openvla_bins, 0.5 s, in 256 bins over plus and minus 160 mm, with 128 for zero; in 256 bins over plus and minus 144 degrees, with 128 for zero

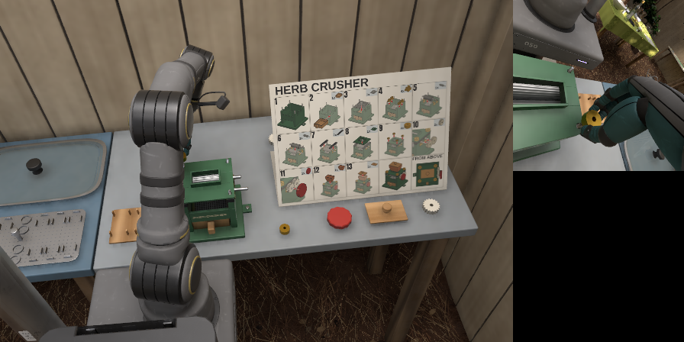R -174 -34 1102, 6 66 75, -64 60 -48, 17, tips 13 23 104, 18 53 105, 4 51 105. Base. Camera 956, -5 -66 -75

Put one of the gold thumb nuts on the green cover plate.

129 131 133 127 129 127 8 128 126 129 128 130 129 128 129 129 128 128 128
